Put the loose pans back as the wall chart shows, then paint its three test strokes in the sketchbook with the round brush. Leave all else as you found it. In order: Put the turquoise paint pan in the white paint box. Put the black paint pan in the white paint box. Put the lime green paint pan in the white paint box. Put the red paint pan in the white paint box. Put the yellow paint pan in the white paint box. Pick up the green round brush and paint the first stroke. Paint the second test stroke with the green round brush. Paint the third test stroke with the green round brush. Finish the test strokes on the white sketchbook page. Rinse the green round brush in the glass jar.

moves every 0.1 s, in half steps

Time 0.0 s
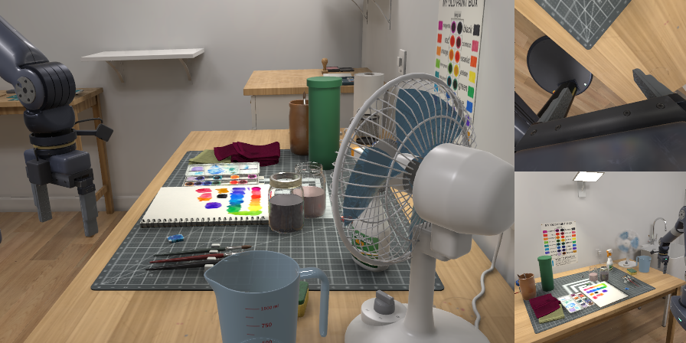C517 R417582446500600500584500445110e361467475

hold
R499494502
R499480502e499482502
R500462500e500464500
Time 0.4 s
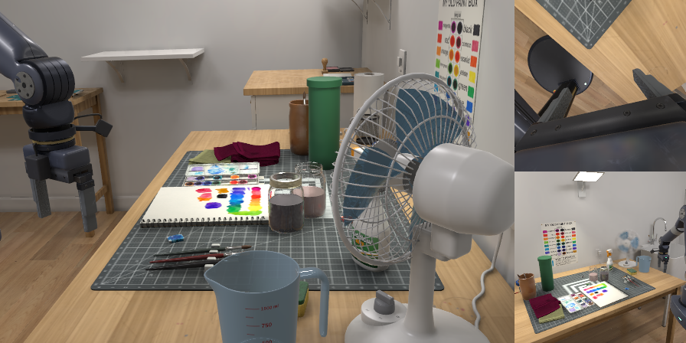C517 R417578446499600500584500445110e360465475

R500454500e500456500
R500460500e501458498
R500472500e505466498
hold
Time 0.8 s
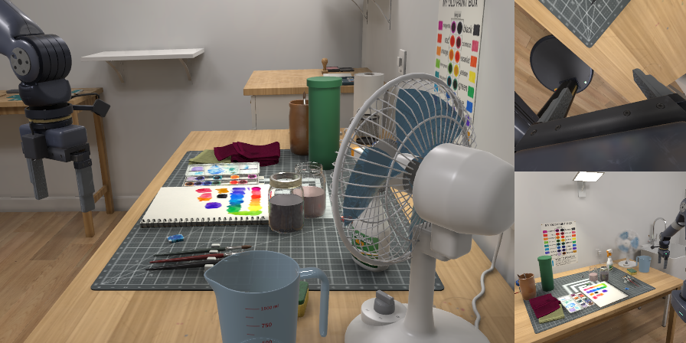C517 R417571446500600500584500445110e360456475

R499498502
hold
hold
hold
B501500499
